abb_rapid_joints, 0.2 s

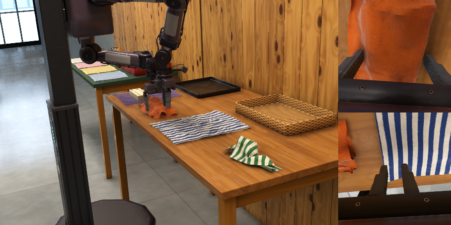R joints 87 53 -135 121 -47 -24 -29, 292 -229 91, 0 1 -100, -5 -100 -1, 23. L joints 2 4 -38 86 -39 -84 -15, 338 -14 20, 0 0 -100, 100 -4 0, 103. Torso joints 879. Base. Camera -367 -1773 588, 38 87 -30, 91 -41 -6
T_ROB_R: MoveAbsJ [86.5,53.1,-135.3,120.8,-46.7,-24.3,-28.5], vmax, fine, tool0;
T_ROB_R: g_MoveTo 22.7;
T_ROB_L: MoveAbsJ [1.5,3.6,-38.1,86.4,-38.7,-83.9,-15.4], vmax, fine, tool0;
T_ROB_L: g_MoveTo 103.5;
Set_torso [879.4];
Set_base [0.0,0.0,0.0];

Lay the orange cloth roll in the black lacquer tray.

T_ROB_L: MoveAbsJ [1.6,3.5,-38.1,86.3,-38.7,-84.0,-15.4], vmax, fine, tool0;
T_ROB_L: g_MoveTo 100.5;
Set_base [-0.1,0.1,0.0];
